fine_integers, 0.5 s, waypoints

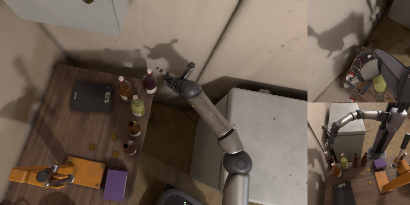R 579 -618 241, 98 -12 -18, -20 -20 -96, 65, tips 12 -10 103, 18 98 100, 5 36 63, -9 34 55. Camera 416 -283 1037, 15 -24 -96, -85 -52 0
57902,-61850,24082,-14602,13228,-13458,6497,1241,-1040,10326,1818,9796,10024,504,3637,6253,-851,3365,5515

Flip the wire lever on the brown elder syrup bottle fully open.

59432,-61561,22583,-14606,13229,-13457,6434,1248,-1038,10338,1840,9955,9957,507,3623,6283,-852,3364,5525
